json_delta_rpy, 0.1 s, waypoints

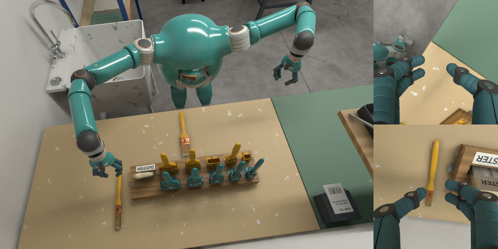R 626 -417 150, 19 -3 -98, -18 98 -6, 28, tips 0 -23 145, 12 22 146, -12 22 146. L 278 425 178, -1 0 -100, 85 52 -1, 33, tips 0 26 145, 12 -25 147, -12 -25 147. Base. Camera 906 -91 1010, -48 2 -88, 12 99 -5

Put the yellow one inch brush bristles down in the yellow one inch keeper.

{"right": {"position": {"x": 40.0, "y": -19.1, "z": -68.0}, "rotation": {"roll": 2.1, "pitch": 2.4, "yaw": -10.0}, "grip": 0.23, "thumb": {"thumb_x": 0.0, "thumb_y": -0.5, "thumb_z": 0.2}, "index": {"index_x": 0.0, "index_y": -0.4, "index_z": 0.6}, "middle": {"middle_x": 0.0, "middle_y": 0.6, "middle_z": 0.6}}, "left": {"position": {"x": 0.2, "y": -0.7, "z": 0.5}, "rotation": {"roll": 0.2, "pitch": 0.4, "yaw": -0.8}, "thumb": {"thumb_x": 0.0, "thumb_y": 0.3, "thumb_z": 0.1}, "index": {"index_x": 0.0, "index_y": 0.1, "index_z": 0.1}, "middle": {"middle_x": 0.0, "middle_y": 0.8, "middle_z": -0.3}}, "base": {"forward": 0.1, "left": -0.1, "turn_left": 0.0}}
